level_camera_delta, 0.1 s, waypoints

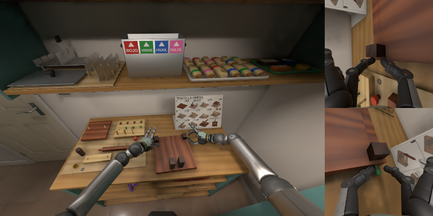R 219 750 498, -67 58 46, 12 -52 84, 20, tips 0 -19 144, 23 103 129, 0 19 146, -23 102 130. L -70 732 452, 35 67 66, -3 71 -70, 11, tips 0 13 145, 23 -102 129, 0 -16 148, -23 -99 133. Base. Head 0 41. Camera 797, 0 66 75, 100 0 0

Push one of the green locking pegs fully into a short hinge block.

R499503488499500502512t500488503i500499501m500500500r500501499 L515498495500504499504t500503501i500499500m500502500r500495495 B500500500 E499500
